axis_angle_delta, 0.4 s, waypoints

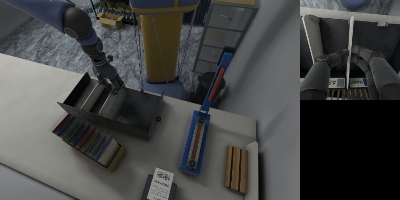R 559 -291 135, 3 6 -100, 34 94 7, 0, tips 0 -11 176, 15 9 177, -15 9 178. Base. Camera 1030 -84 756, -54 -3 -84, 2 100 -5

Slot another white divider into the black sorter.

position: 0.0 -0.1 -1.0; gripper: 0.0; thumb: 0.0 1.9 -0.9; index: 0.0 -1.5 -0.7; middle: 0.0 -1.6 -0.7
base: 0.0 0.0 0.0
